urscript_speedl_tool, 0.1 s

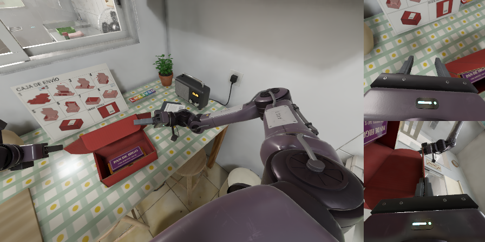R -183 396 374, -93 -19 -32, 33 -82 -47, 2. L -489 428 269, -11 76 65, 99 0 17, 57. Base. Camera 591, 0 72 70, 100 0 0

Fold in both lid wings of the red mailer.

speedl(in_tool([0.018, -0.050, 0.000, -0.55, 0.03, -1.63]), a=5) # right
rq_move(255) # right
speedl(in_tool([0.001, -0.003, -0.001, 0.00, 0.00, 0.00]), a=5) # left
rq_move(124) # left
set_base([0.000, 0.000, 0.00])
